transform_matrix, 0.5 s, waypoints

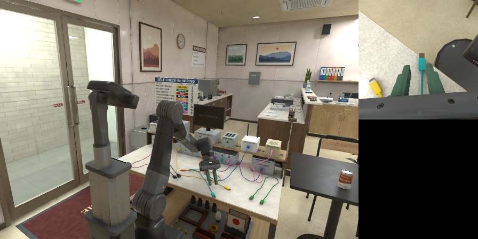R 376 -187 62, -46 -45 -76, -70 72 0, 26. Base. Camera -555 -516 656, 83 50 -24, 51 -86 2
matrix: -0.549 -0.696 -0.462 0.376 -0.530 0.718 -0.452 -0.187 0.646 -0.003 -0.763 0.062; gripper: 0.026
base: 0.000 0.000 0.000

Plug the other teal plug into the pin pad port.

matrix: -0.589 -0.639 -0.496 0.367 -0.487 0.769 -0.414 -0.188 0.646 -0.002 -0.764 0.061
